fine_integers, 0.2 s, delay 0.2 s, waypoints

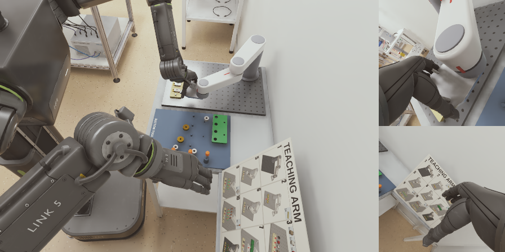R 442 -301 355, 1 0 -100, 100 0 1, 81, tips 13 -10 103, 18 89 104, 3 90 105, -11 90 102, -24 88 86. L 492 197 87, 0 -1 -100, -56 -83 1, 77, tips 10 8 103, 16 -82 104, 2 -80 105, -11 -74 102, -23 -76 91. Base. Camera 439 -487 807, 5 57 -82, 100 -5 2
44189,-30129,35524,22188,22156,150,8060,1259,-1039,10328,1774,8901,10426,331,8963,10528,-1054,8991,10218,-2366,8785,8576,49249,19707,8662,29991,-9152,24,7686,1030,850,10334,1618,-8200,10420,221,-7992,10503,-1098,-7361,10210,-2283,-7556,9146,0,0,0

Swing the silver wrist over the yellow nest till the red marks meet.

44305,-30049,35500,22233,22195,-1,8060,1252,-1034,10329,1776,8898,10428,330,8961,10528,-1056,8989,10218,-2367,8784,8577,49467,23702,8662,28915,-12275,15,6254,1635,-4653,9935,1688,-5230,10323,363,-6464,10364,-1030,-7330,10209,-2277,-7568,9192,-31,-23,5
